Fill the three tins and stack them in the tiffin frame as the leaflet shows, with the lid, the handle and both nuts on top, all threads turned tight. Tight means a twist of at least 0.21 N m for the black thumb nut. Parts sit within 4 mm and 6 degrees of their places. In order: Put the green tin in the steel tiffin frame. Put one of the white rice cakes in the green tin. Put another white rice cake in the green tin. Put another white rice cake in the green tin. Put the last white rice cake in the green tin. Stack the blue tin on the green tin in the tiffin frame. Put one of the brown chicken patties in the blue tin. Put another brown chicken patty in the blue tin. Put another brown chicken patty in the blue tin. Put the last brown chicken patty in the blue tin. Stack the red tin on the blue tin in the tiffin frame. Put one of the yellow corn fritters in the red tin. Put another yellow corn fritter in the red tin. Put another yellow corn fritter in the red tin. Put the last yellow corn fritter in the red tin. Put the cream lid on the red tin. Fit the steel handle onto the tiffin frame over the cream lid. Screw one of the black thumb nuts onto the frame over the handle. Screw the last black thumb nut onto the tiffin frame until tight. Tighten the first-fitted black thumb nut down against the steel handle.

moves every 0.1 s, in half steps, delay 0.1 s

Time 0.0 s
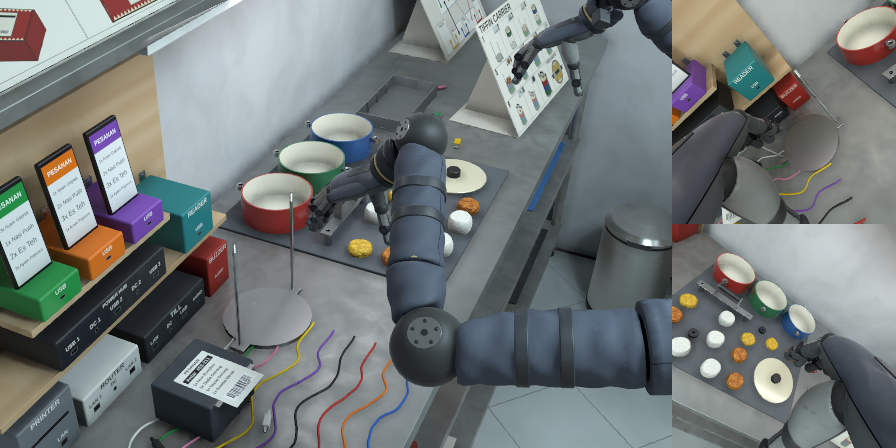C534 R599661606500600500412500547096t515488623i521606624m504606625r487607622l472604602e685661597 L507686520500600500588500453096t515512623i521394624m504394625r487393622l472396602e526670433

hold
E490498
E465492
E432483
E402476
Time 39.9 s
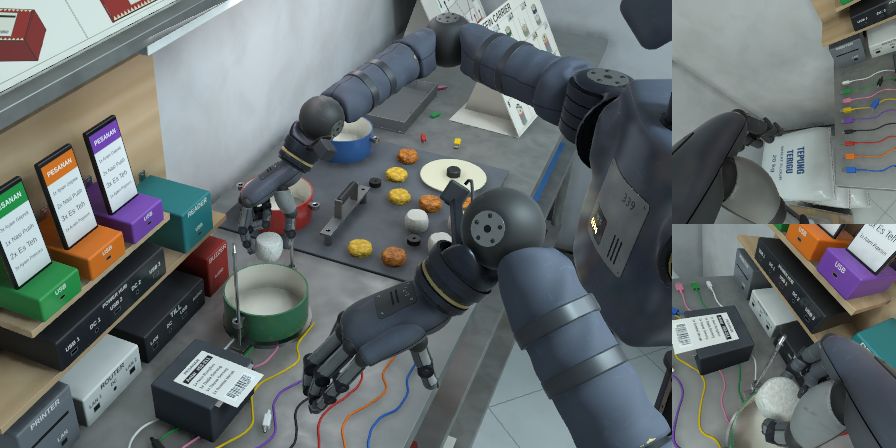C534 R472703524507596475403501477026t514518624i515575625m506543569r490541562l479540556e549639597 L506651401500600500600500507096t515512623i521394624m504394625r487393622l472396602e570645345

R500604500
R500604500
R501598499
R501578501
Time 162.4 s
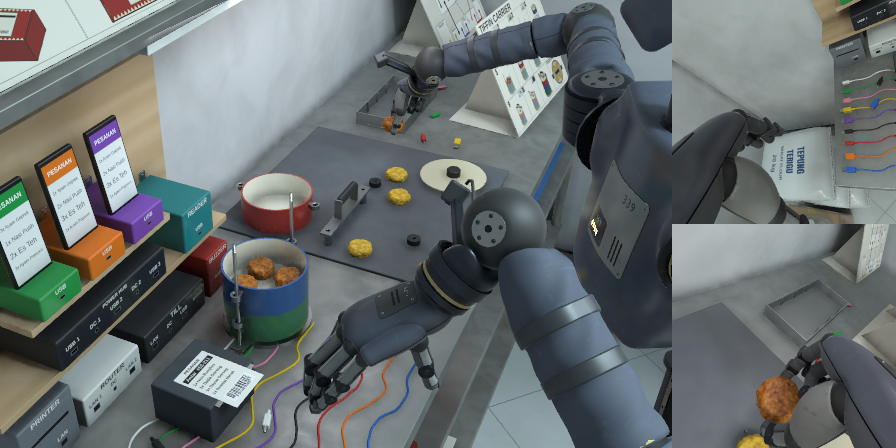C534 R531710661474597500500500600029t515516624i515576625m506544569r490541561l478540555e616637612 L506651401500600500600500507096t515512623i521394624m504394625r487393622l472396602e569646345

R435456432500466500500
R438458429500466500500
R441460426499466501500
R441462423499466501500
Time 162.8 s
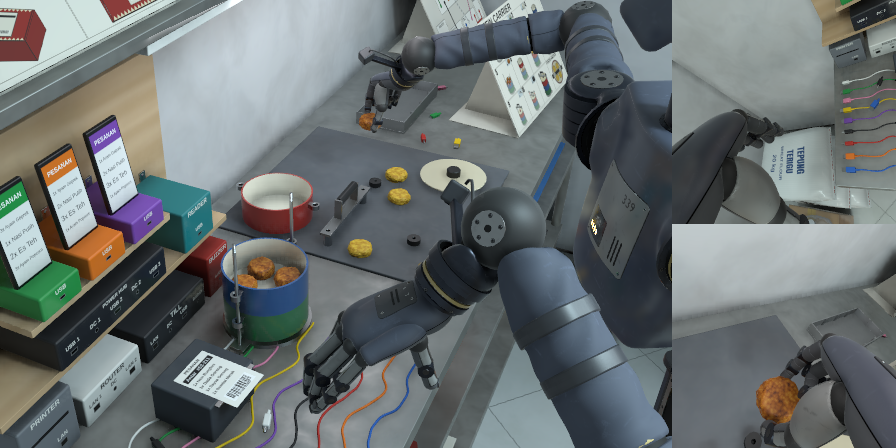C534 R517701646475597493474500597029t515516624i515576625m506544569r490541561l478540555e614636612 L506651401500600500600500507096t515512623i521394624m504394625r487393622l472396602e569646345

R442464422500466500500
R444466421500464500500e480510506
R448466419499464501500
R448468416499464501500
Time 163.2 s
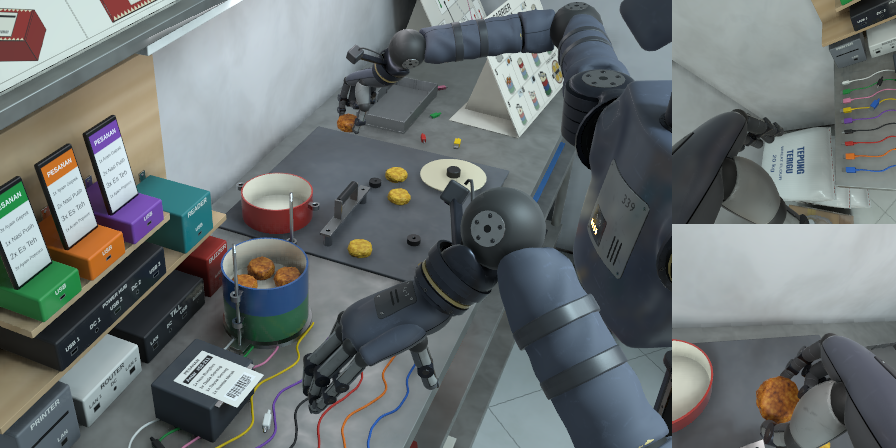C534 R505693628478597487449500586029t515516624i515576625m506544569r490541561l478540555e609638613 L506651401500600500600500507096t515512623i521394624m504394625r487393622l472396602e569646345

R452472415500466500500
R452472412500466500500
R454474411500464500500
R458476409499464501500
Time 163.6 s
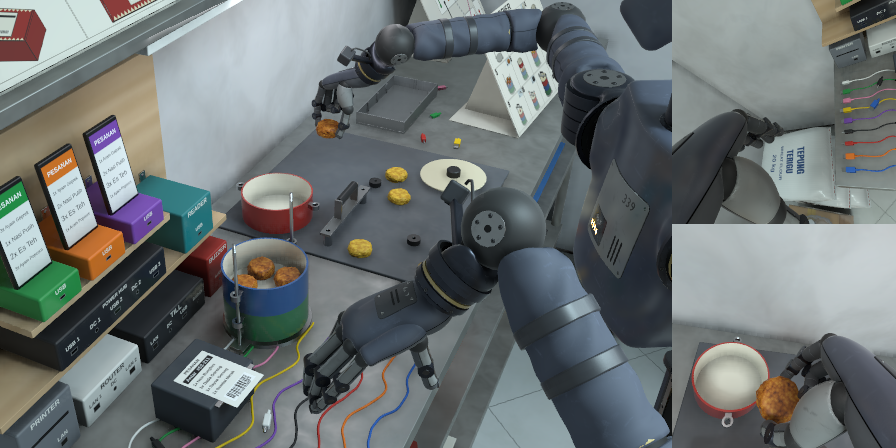C534 R494687608482597482428500570029t515516624i515576625m506544569r490541561l478540555e601638614 L506651401500600500600500507096t515512623i521394624m504394625r487393622l472396602e569646345

R459478408499466501500
R461480407500466500500
R463482404500464500500
R466484404499464501500
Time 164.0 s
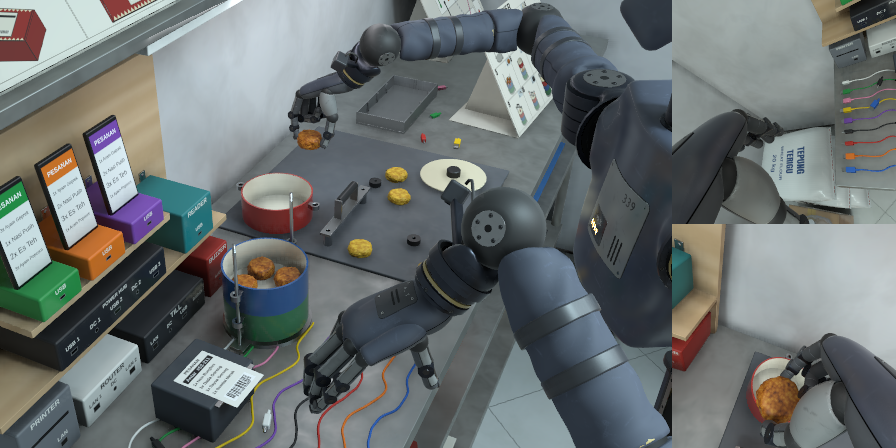C534 R486683588488597478412500548029t515516624i515576625m506544569r490541561l478540555e590638613 L506651401500600500600500507096t515512623i521394624m504394625r487393622l472396602e569646345

R468486402499466501500
R471488402500466500500
R472488401500466500500
R473490400500466500500e439494484 Le500498500
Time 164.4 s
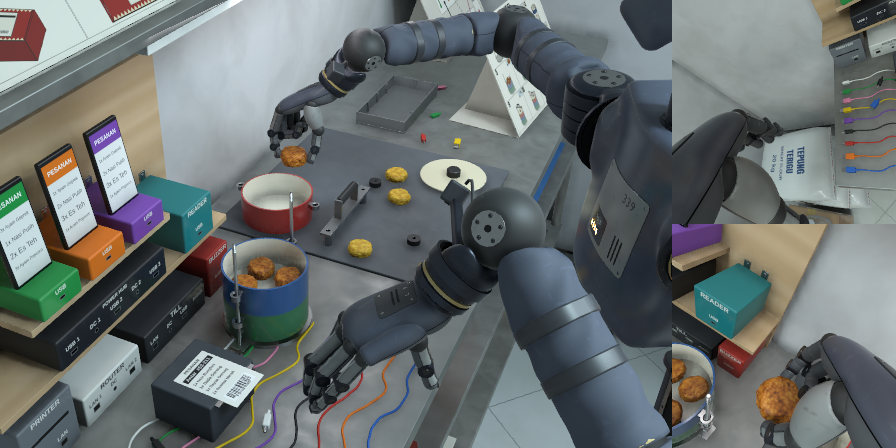C534 R479680566494597475403500524029t515516624i515576625m506544569r490541561l478540555e577639611 L506651401500600500600500507096t515512623i521394624m504394625r487393622l472396602e569646345

R476492400500466500500e438492480
R479494400499468501500e438496477
R480498401499468501500e436502473
R482498402500468500500e438502469
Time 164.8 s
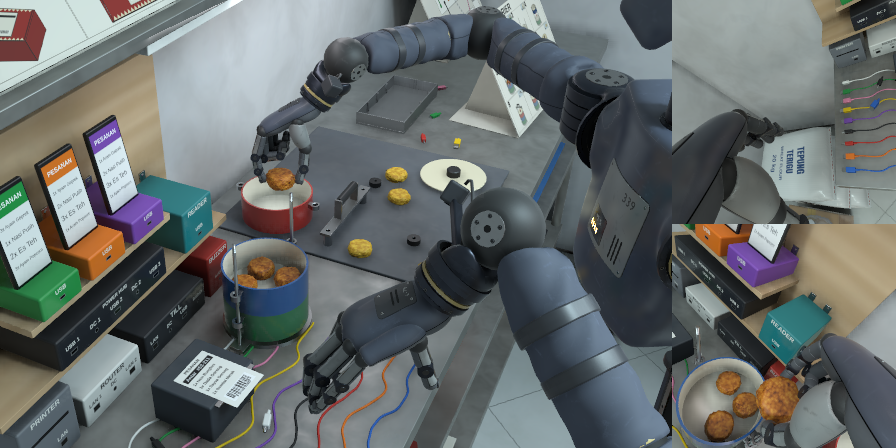C534 R475679544500597474400500499029t515516624i515576625m506544569r490541561l478540555e563638606 L506651401500600500600500507096t515512623i521394624m504394625r487393622l472396602e570645345

R486498412500472500500e444500469
R489498429499478501500e456498473
R493500442499482501500
R496500456500486500500
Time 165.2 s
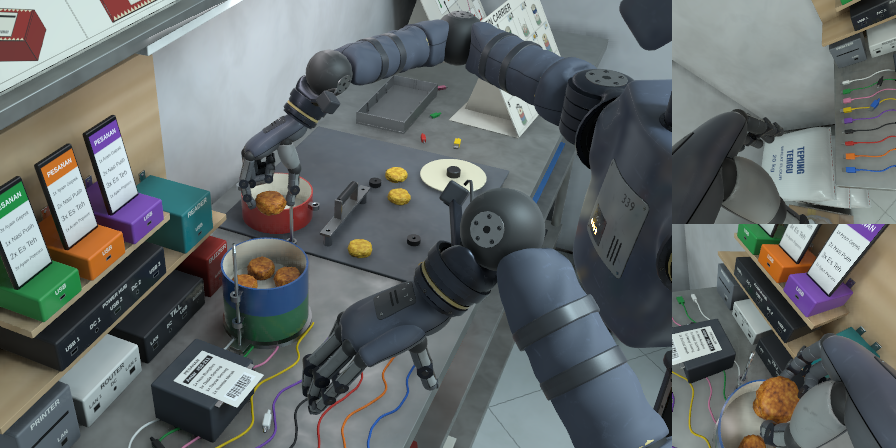C534 R472679527504597475402499480029t515516624i515576625m506544569r490541561l478540555e553638600 L506651400500600500600500507096t515512623i521394624m504394625r487393622l472396602e570646345

R499500476
R500500492
hold
hold
R501512501
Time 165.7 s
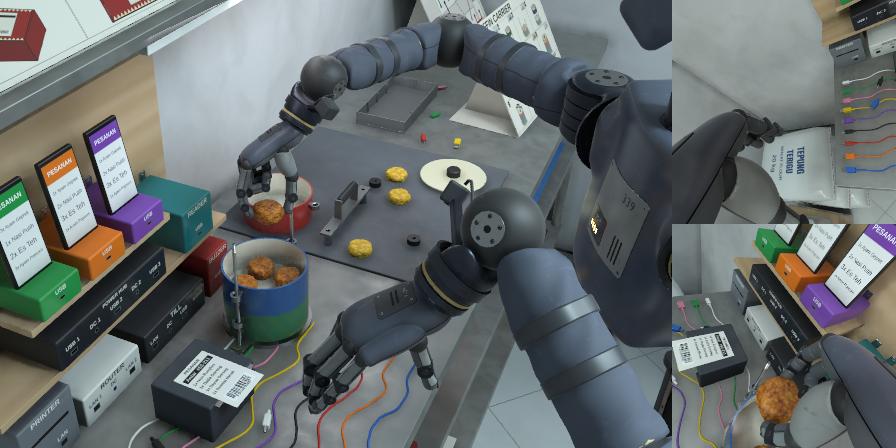C534 R472679524506597475403500477029t515516624i515576625m506544569r490541561l478540555e551638598 L506651401500600500600500507096t515512623i521394624m504394625r487393622l472396602e570646345

R500530500
R497556500499498499500
R497578500
R500596500
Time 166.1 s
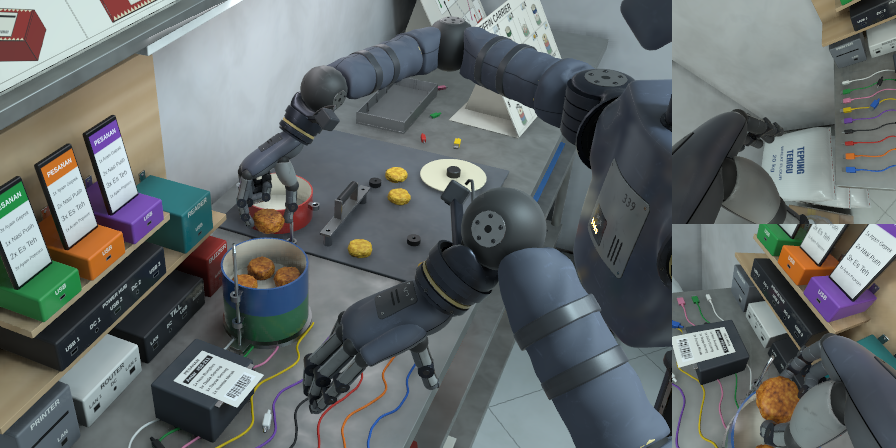C534 R472688524506597475403500477029t515516624i515576625m506544569r490541561l478540555e550642598 L506651400500600500600500507096t515512623i521394624m504394625r487393622l472396602e570646345

R500602500e499530496
R500602500e494530491
R501594499e494532491
R501576501e496528493
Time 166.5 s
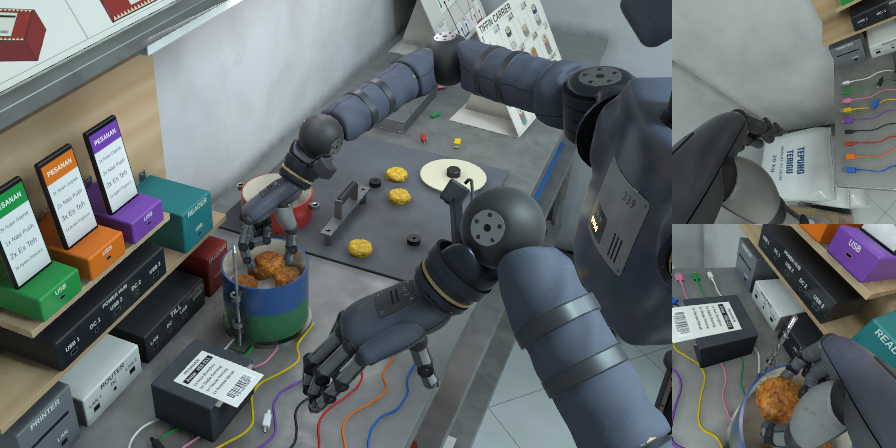C534 R472710524507596474403500476029t515516624i515576625m506544569r490541561l478540555e549649596 L506651401500600500600500507096t515512623i521394624m504394625r487393622l472396602e570645345

R500554500e497520494
R500536500e494510494
R500524500i500497500e496506496
R500512500t500501500i500499500e499504499
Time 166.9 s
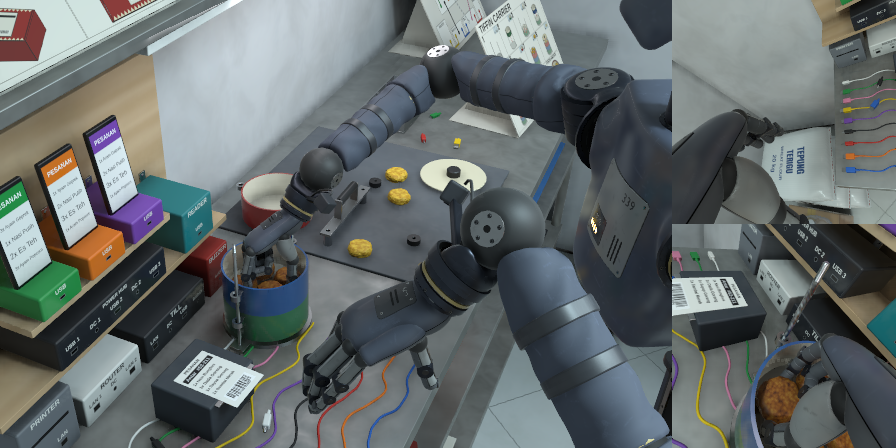C534 R472722524506596474403500476029t515516624i515576625m506544569r490541561l478540555e548652595 L506651401500600500600500507096t515512623i521394624m504394625r487393622l472396602e569646345

Rt500499500i500501500e503506500
Rt500497500i500502500
Rt500496500i500503500
Rt500495500i500504500
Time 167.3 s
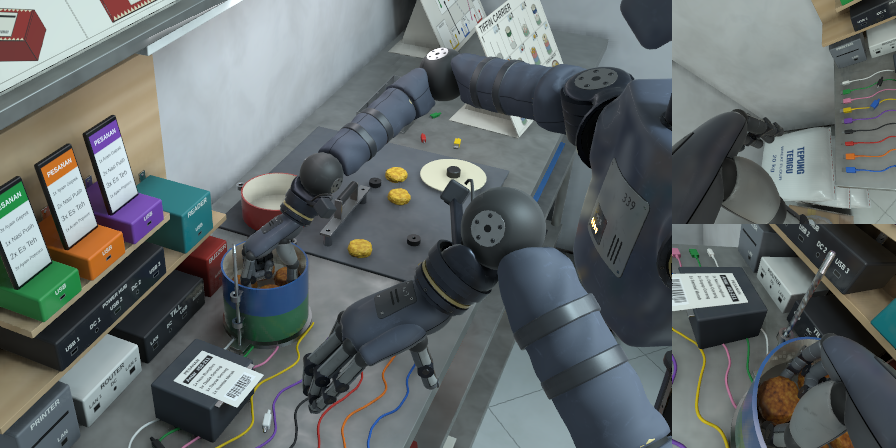C534 R472723524506596474403500477032t515514624i515578625m506544569r490541561l478540555e548653595 L506651401500600500600500507096t515512623i521394624m504394625r487393622l472396602e570645345

Rt500496500i500505500m500500503r500500502l500500502
Ri500504500m500500504l501499503
Rm500500504r500499503
Rr500500502l501499502
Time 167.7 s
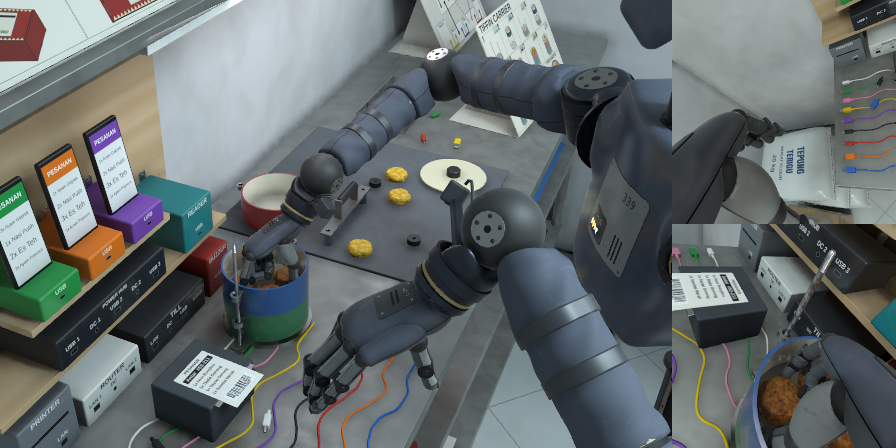C534 R472723524506596474403500477039t515509624i515583625m506543572r490541563l479540558e548653595 L506651400500600500600500507096t515512623i521394624m504394625r487393622l472396602e570645345

Ri500501500m500500502r500500502
Rr500500502l500500501
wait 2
R500490500
R500478500
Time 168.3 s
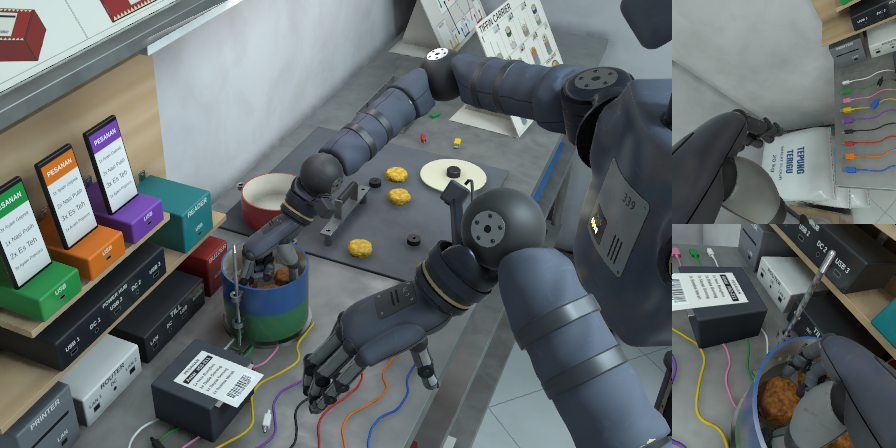C534 R472722524506596474403500477040t515509624i515584625m506543574r490540566l479539559e548653595 L506651401500600500600500507096t515512623i521394624m504394625r487393622l472396602e570645345

R500466500
R501456501
R500434500
R500412500500500500500e503462508
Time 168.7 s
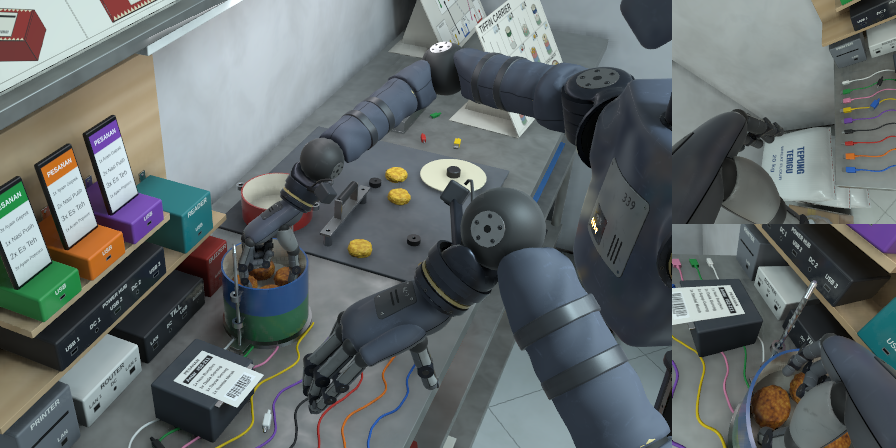C534 R472712524506596474403500477040t515509624i515584625m506543574r490540566l479539559e550649597 L506651401500600500600500507096t515512623i521394624m504394625r487393622l472396602e570645345

R500398500
R500394500
R501398499
R500408500
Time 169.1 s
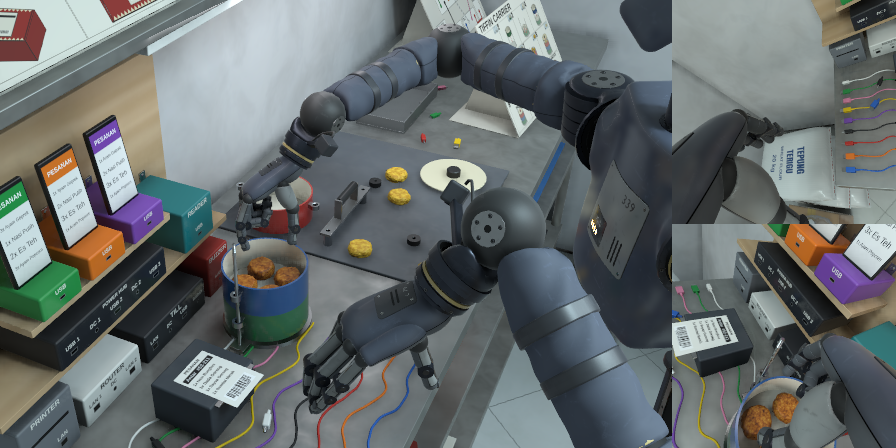C534 R472689524506596474403500477040t515509624i515584625m506543574r490540566l479539559e551641598 L506651400500600500600500507096t515512623i521394624m504394625r487393622l472396602e569646345

R500434500
R500460500
R500482500
hold
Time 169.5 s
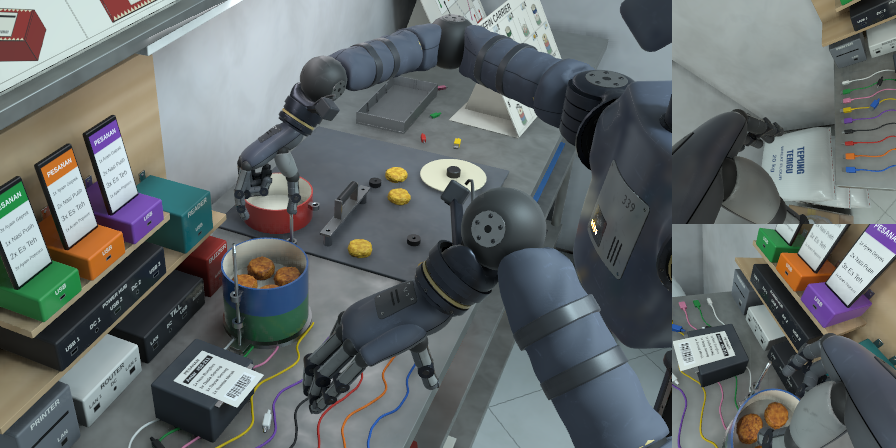C534 R472679524506596474403500477040t515509624i515584625m506543574r490540566l479539559e550638598 L506651401500600500600500507096t515512623i521394624m504394625r487393622l472396602e569646345

hold
hold
R489492500500506500500t500501500i500499500
R476480501500514500500
R463470503500522500500
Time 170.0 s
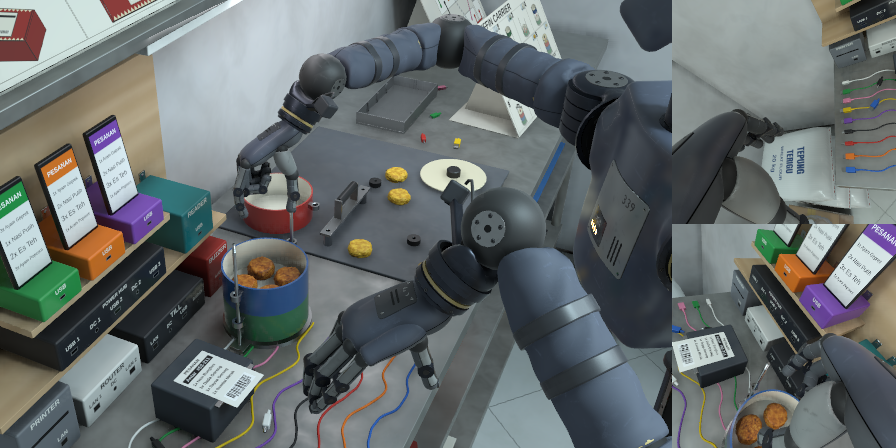C534 R470678524505596474402500480039t515509624i515584625m506543574r490540566l479539559e549638597 L506651401500600500600500507096t515512623i521394624m504394625r487393622l472396602e569646345

R456464501503526500500e470480476
R452460503503530500500e469472472
R455464503501534501500 Le501500499
R458466503501534501500
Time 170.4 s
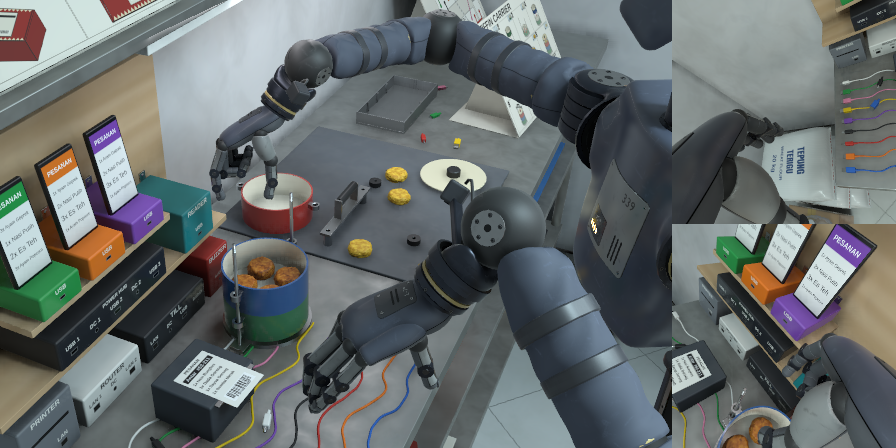C534 R460670525500597475400500501039t515510624i515583625m506543574r490540566l479539559e543633592 L506652401500600500600500507096t515512623i521394624m504394625r487393622l472396602e569646345

R460468503500534500500
R466476506501536499500
R470478504503536500500
R475484503503536500500
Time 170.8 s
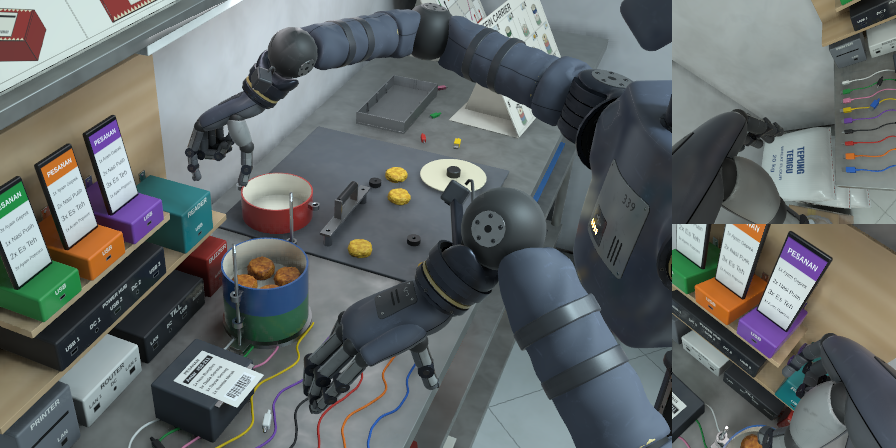C534 R452664525494597476404501527039t515510624i515583625m506543574r490540566l479539559e537628585 L506651401500600500600500507096t515512623i521394624m504394625r487393622l472396602e570646345

R480490503503536500500
R484494504501536499500
R490498504500536500500
R496502504501536501500
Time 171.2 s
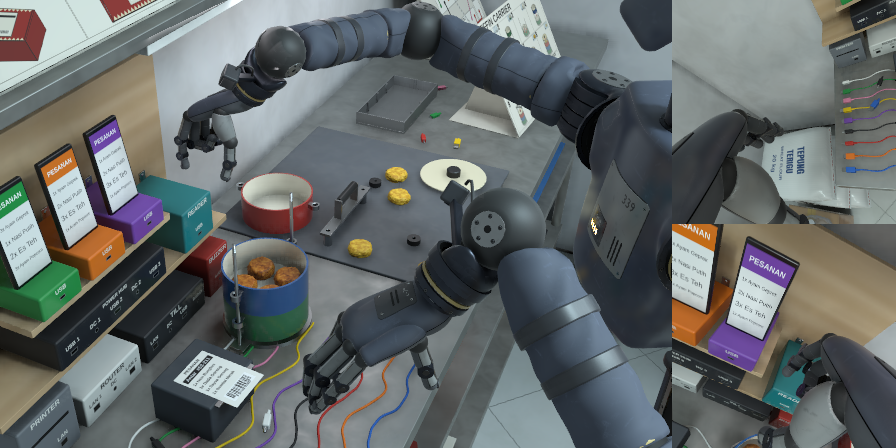C534 R447662526488597479415501553039t515510624i515583625m506543574r490540566l479539559e532627579 L506651400500600500600500507096t515512623i521394624m504394625r487393622l472396602e570646345

R501508504503534500500
R506514506501534499500
R511520506501536499500
R517524506501536499500
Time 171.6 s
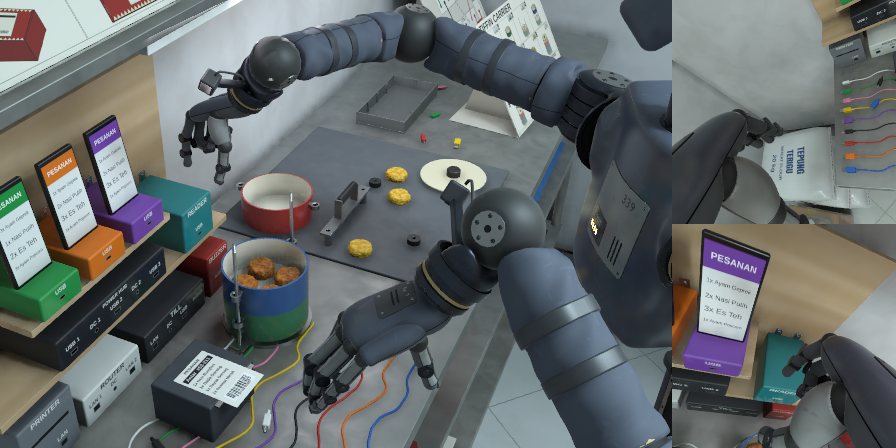C534 R448664528483597484432500573039t515510624i515583625m506543574r490540566l479539559e529627574 L506651400500600500600500507096t515512623i521394624m504394625r487393622l472396602e570646345

R521526504501536499500
R525530506501534499500
R530536504501534499500e493508490
R533540504501534499500e493508490
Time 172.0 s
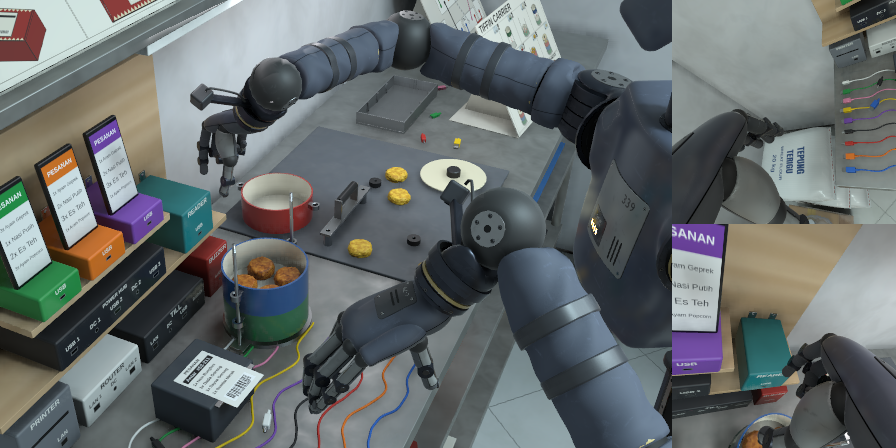C534 R453670529480597490454500589039t515510624i515583625m506543574r490540566l479539559e527629572 L506651400500600500600500507096t515512623i521394624m504394625r487393622l472396602e570645345

R535540504500532497500
R531534503500524497500
R523526503501516499500
R513514501501510499500
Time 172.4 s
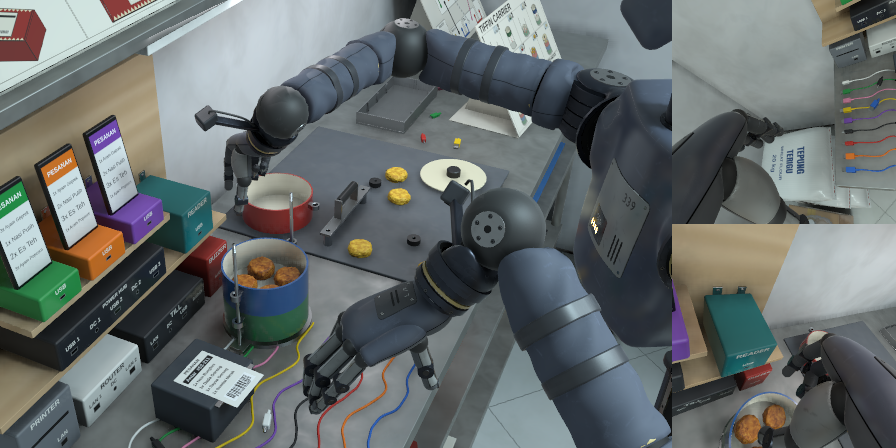C534 R459678530479598494474500596039t515510624i515583625m506543574r490540566l479539559e526632571 L506651400500600500600500507096t515512623i521394624m504394625r487393622l472396602e570645345

hold
hold
hold
R500512500
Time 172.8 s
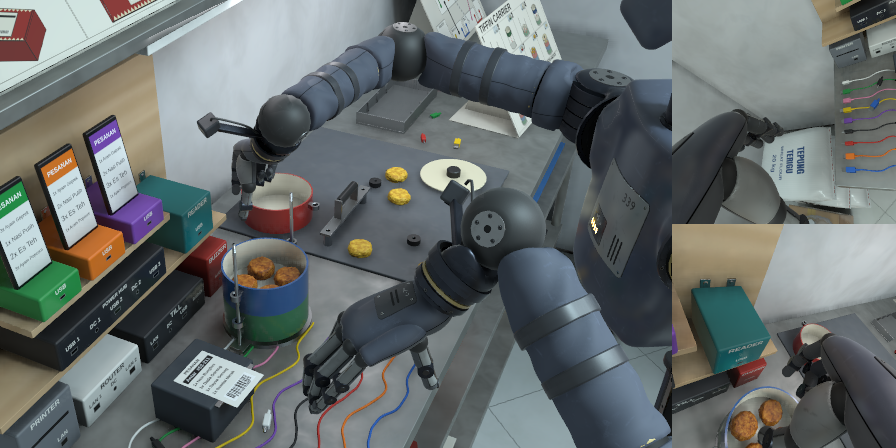C534 R460679530480598496477500597039t515510624i515583625m506543574r490540566l479539559e526632570 L506651400500600500600500507096t515512623i521394624m504394625r487393622l472396602e570645345

R500530500
R499558501
R499580501
R501596501e500538500
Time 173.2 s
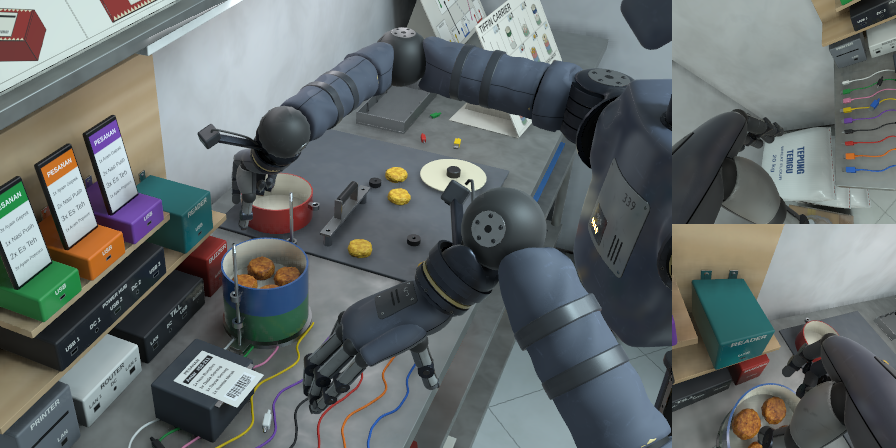C534 R460688530480598496477500597039t515510624i515583625m506543574r490540566l479539559e526638570 L506651400500600500600500507096t515512623i521394624m504394625r487393622l472396602e570645345

R501602501499498501500e499538496
R500602500
R500594500
R501574501
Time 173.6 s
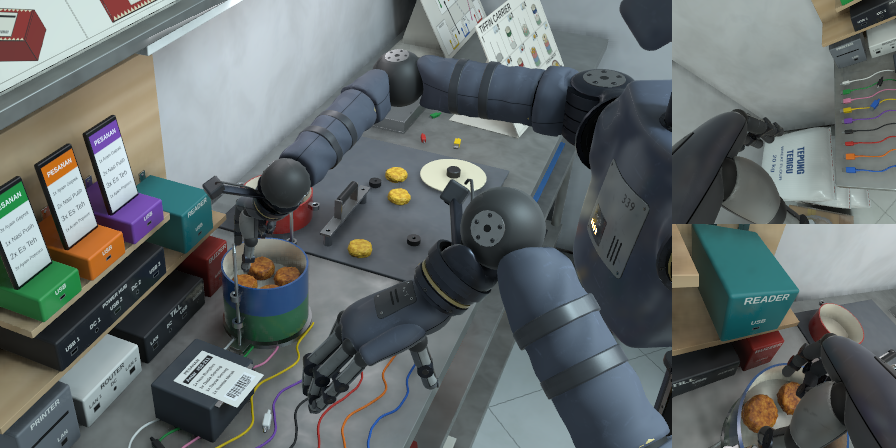C534 R460711530480598495476500597039t515510624i515583625m506543574r490540566l479539559e525648569 L506651401500600500600500507096t515512623i521394624m504394625r487393622l472396602e570645345

R501552501
R501536499
R501524499
R501512501
